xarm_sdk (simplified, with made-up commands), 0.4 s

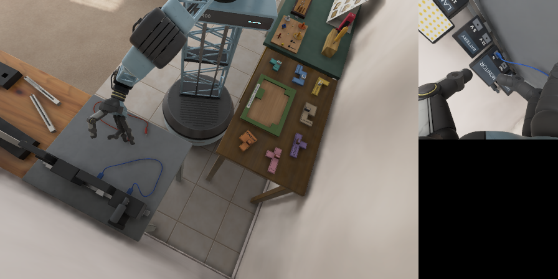R 622 -459 139, 90 -26 -36, -9 69 -71, 46, tips 0 -43 170, 30 123 159, 0 26 160, -30 125 157. Base. Camera 988 -112 1113, -37 11 -92, -3 99 13
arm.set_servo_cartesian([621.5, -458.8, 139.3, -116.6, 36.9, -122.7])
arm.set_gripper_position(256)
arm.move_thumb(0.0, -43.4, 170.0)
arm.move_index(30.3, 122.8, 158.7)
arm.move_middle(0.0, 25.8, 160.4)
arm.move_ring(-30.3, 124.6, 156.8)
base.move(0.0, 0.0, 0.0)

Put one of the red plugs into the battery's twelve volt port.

arm.set_servo_cartesian([607.5, -444.2, 135.7, -128.6, 51.2, -137.7])
arm.set_gripper_position(167)
arm.move_thumb(0.0, -29.1, 158.1)
arm.move_index(30.3, 125.2, 156.8)
arm.move_middle(0.0, 23.2, 160.5)
arm.move_ring(-30.3, 124.3, 156.4)
